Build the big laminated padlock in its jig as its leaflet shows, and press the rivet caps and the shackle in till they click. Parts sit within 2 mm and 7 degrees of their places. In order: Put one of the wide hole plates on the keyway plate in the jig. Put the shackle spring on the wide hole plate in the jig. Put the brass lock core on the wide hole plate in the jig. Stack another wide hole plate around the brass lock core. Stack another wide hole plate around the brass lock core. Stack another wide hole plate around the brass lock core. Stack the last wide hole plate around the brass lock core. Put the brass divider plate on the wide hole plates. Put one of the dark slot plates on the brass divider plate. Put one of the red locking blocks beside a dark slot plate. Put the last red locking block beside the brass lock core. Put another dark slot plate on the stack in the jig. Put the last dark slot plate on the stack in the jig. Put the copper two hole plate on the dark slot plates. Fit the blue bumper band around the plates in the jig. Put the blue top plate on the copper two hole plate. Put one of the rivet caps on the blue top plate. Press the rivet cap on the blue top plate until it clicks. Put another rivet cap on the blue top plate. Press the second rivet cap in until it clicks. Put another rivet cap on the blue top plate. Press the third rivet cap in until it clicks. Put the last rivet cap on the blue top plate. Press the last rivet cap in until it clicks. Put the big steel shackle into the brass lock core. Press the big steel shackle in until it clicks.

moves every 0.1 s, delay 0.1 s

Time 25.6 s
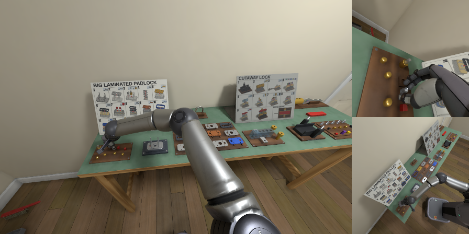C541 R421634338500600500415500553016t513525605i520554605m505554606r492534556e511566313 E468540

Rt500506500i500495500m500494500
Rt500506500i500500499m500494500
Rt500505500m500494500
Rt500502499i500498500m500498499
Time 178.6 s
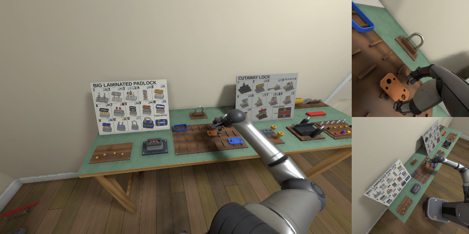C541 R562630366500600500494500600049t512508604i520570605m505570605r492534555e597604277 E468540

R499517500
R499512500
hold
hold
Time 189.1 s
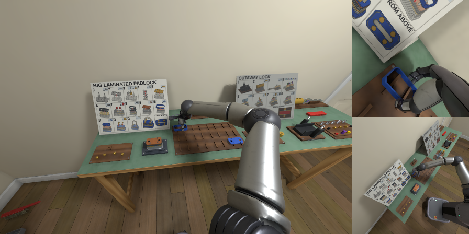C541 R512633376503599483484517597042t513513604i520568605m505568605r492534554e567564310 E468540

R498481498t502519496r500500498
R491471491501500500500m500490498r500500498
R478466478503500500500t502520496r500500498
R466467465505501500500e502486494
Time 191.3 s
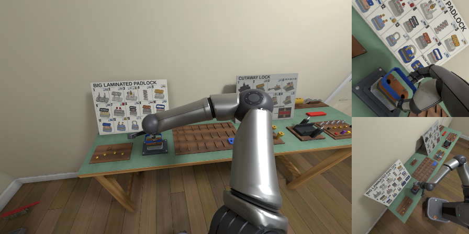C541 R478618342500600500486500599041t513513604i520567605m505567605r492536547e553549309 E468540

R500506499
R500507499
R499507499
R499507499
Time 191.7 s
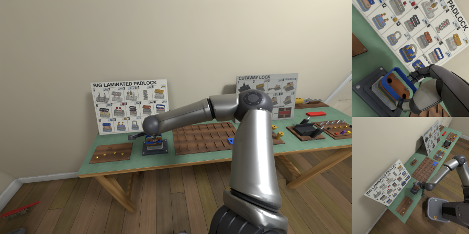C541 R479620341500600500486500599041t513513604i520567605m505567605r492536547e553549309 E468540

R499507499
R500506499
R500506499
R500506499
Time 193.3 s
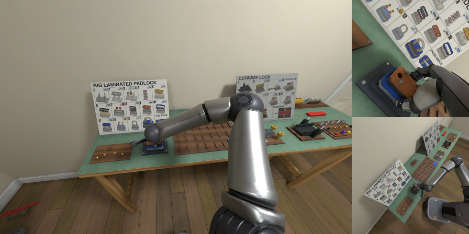C541 R479629341500600500486500599042t513513604i520567605m505567605r492536547e550552311 E468540

hold
hold
hold
R500500499
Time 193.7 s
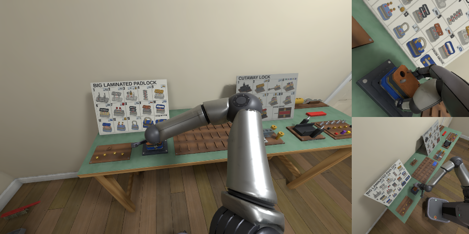C541 R478630342500600500486500599042t513513604i520567605m505567605r492536547e550552312 E468540

hold
hold
hold
hold
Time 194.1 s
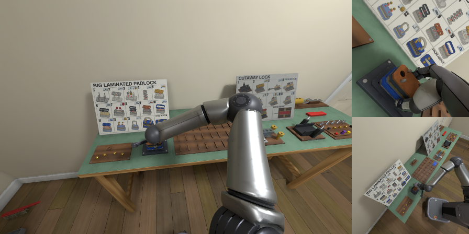C541 R479631342500600500486500599042t513513604i520567605m505567605r492536547e550553312 E468540

Rt501510498i499494499m500495499
Rt499500500i500499500m500499500
Rt500498500i500502500m500502500
Rt500498500i500503500m500503500
Rt501497500i500504500m500504500
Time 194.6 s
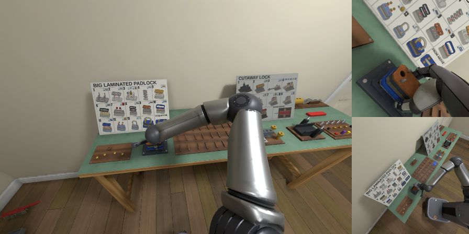C541 R479631342500600500486500599046t513510604i520569605m505569605r492536547e550553312 E468540

Rt500494500i500505500m500505500r500499502
Rt500495500i500503500m500503500r500499504
Rt499497500r500498507
hold
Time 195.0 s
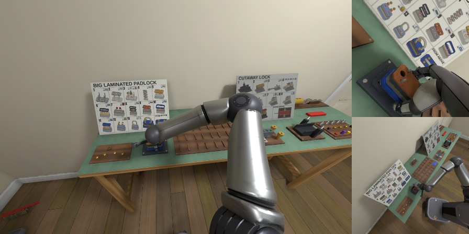C541 R479631342500600500486500599055t513506604i520573605m506573605r492534550e550553312 E468540

Rr500499504
R499493499r500500503
R499482499r500500503e506496496
R505471500t500503500m500499500r500500501e516495493
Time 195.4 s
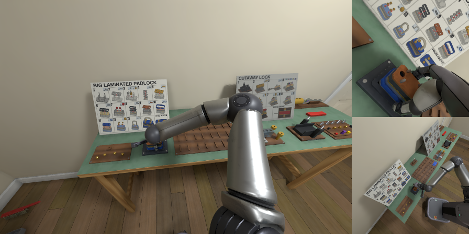C541 R479629341500600500486500599055t513505604i520573605m506573605r492533555e550552311 E468540

R517463500t500510500i500496500m500496500r500500499e529494488
R534467502t500503500i500499500m500498500r500500499e544500484
R550478503t501510500i500494500m500494500r500501498e557511481
R561491504t500497500i500499500m500499500r500500501e566526478
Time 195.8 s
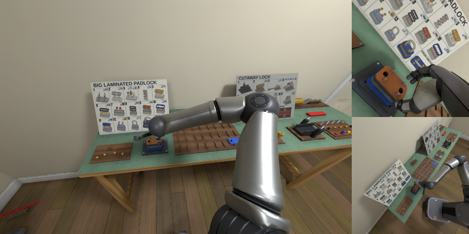C541 R487619343500600501486499599046t513511605i520571605m506570605r492534555e562552307 E468540

R566500504m500501500e569541474
R568505504m500502500e569558469
R567507504e564579465
R566508504e554595460
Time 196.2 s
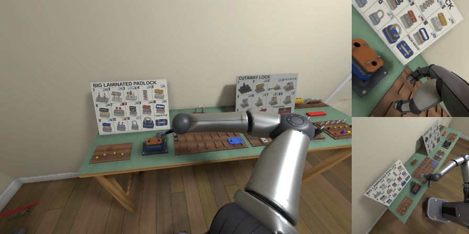C541 R509619345500600501486499599048t513509605i520570605m506570605r492533556e584568298 E468540

R567509504e541596454
R569508504500501499500e526589451
R572508505e517574449
R573508505
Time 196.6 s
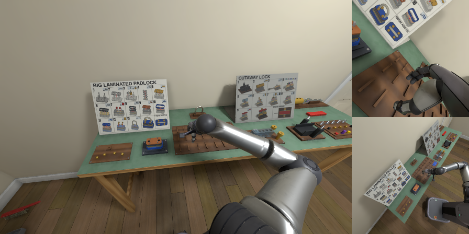C541 R529621347499600501486499599049t513508605i520570605m506570605r492533556e595597284 E468540

R573509505
R572509505
R571508505500501499500
R570507505e499522470
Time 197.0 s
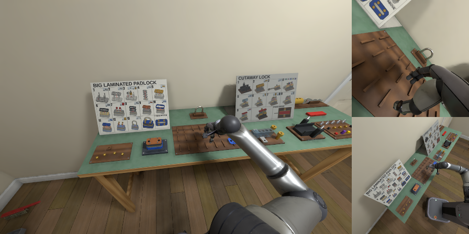C541 R552624349499600500486499599049t513508605i520570605m506570605r492533556e597610270 E468540

R570507505500501499500e498517476
R569507505e498513481
R567507505e500507486
R560506504e500504490
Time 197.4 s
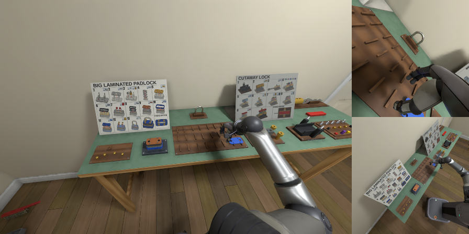C541 R574627352500600500487500599049t513508605i520570605m506570605r492533556e597614264 E468540

R550505503
R535503502
hold
hold
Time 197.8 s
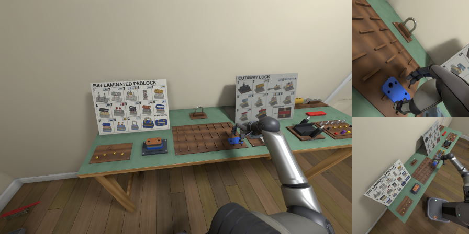C541 R587628353500600500487500599049t513508605i520570605m506570605r492533556e597615262 E468540

hold
R500499500
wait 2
R499506500500501500500
R499513500
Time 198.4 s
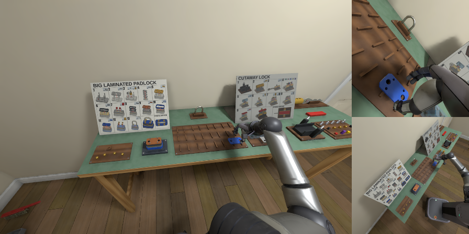C541 R588628353500600500487500599049t513508605i520570605m506570605r492533556e597615262 E468540

R499518500
R499518500
R499513500
hold
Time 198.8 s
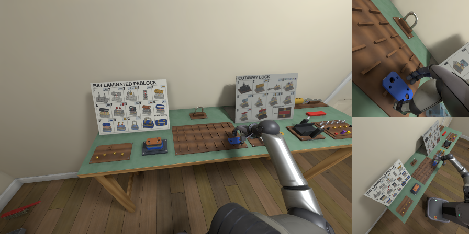C541 R588633353500600500488500599049t513508605i520570605m506570605r492533556e597616260 E468540

hold
hold
hold
Rt500505500i500495500m500495500
hold
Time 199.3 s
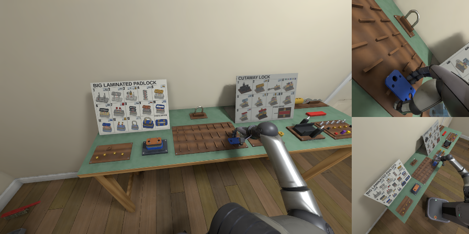C541 R588635353500600500488500599049t513508605i520570605m506570605r492533556e597616260 E468540

Rt500505500i500495500m500495500
Rt500503500i500499500m500499500
Rt501510499i499495499m500496499r500501498
Rt501518497i499491499m500492498r500500497
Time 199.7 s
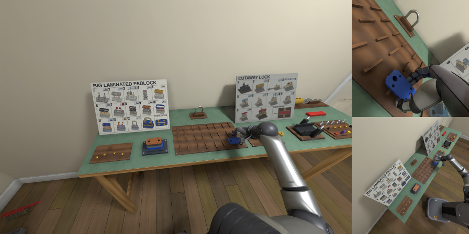C541 R588635353500600500488500599038t513514605i520565605m505565605r492534555e597616260 E468540

R498492500t502523494i499489498m499489497
R496481500i499489498r500500498e501497507
R484473499t502522494i499487497m499488497r500500498e501495509
R464473497r500500498e501495511
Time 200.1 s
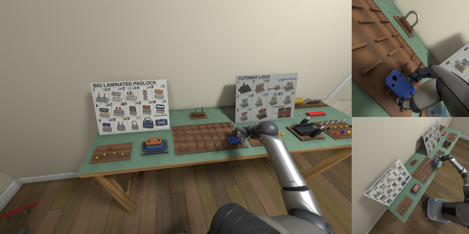C541 R588632353500600500488500599034t513517604i520564605m505564605r492534553e597615261 E468540

R446478496t501522494r500500498e501494511
R433484494m500489497r500500498e501493514
R428488494e501491517
R426490493i499488498r500500498e500487522
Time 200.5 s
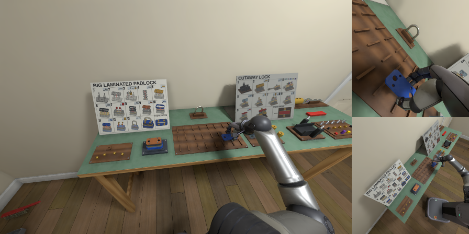C541 R572625351500600501488500599034t513516604i520563605m505563605r492534550e597613265 E468540

R426490494e500482527
R425490493500499500500e499476533
R425490493r500501499
R425491493
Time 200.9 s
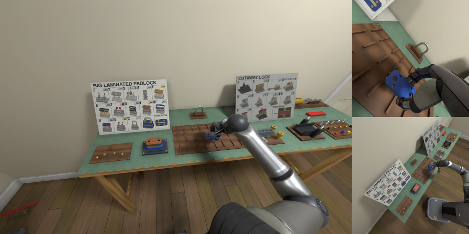C541 R548622349501600500488500599034t513516604i520563605m505563605r492534549e597606275 E468540

R425490494
R426491494
R426490493r500501499
R427491493
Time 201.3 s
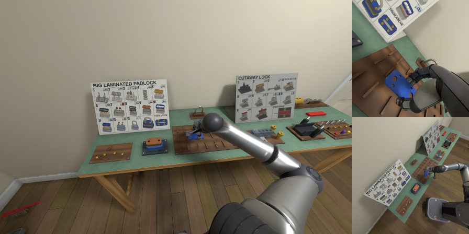C541 R525619347501600501487500599034t513516604i520563605m505563605r492535548e593586291 E468540

R426492493
R426494493
R425496493
R426500493500499501500e429456529
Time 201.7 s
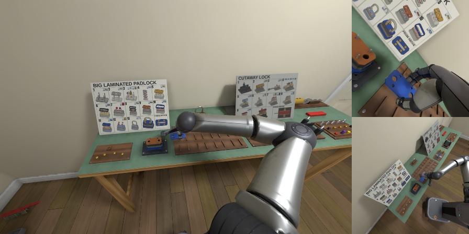C541 R503617345501600501488500599034t513516604i520563605m505563605r492536547e575560303 E468540

R432503493
R443504494
R459503495
R476502497
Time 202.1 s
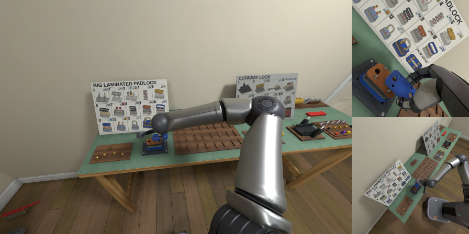C541 R483618343501600500487500599034t513516604i520563605m505563605r492536547e556551309 E468540

hold
hold
hold
hold
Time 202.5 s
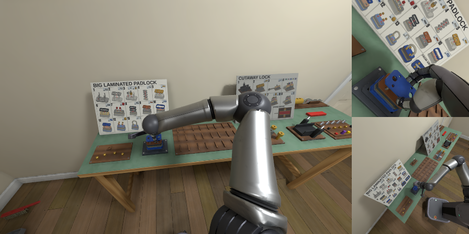C541 R478619342500600500487500599034t513516604i520563605m505563605r492536547e553551310 E468540

R499499498501500502500
R500500496501500505500
R501501496501501506500
R501503497
R500505499
